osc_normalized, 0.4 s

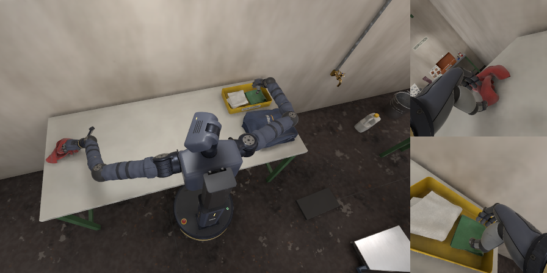R 594 -554 950, 5 -1 -100, 100 -7 5, 46, tips 15 16 124, 21 77 125, 4 77 125, -13 77 122, -28 80 109. L 480 796 856, 12 39 -91, -28 -87 -40, 42, tips 15 -18 124, 21 -75 126, 4 -75 125, -12 -76 121, -28 -78 109. Base. Camera -368 184 2170, 47 -18 -87, -28 -96 5

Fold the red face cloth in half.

[-0.124, 0.171, 0.121, 0.000, 0.000, 0.000, 0.05, 0.000, 0.000, 0.000, 0.000, 0.000, 0.000, 0.000, 0.000, 0.000, 0.000, 0.000, 0.000, 0.000, 0.000, 0.000, 0.006, 0.023, -0.118, 0.000, 0.000, 0.000, 0.13, 0.000, 0.000, 0.000, 0.000, 0.000, 0.000, 0.000, 0.000, 0.000, 0.000, 0.000, 0.000, 0.000, 0.000, 0.000, 0.000, 0.000, 0.000]
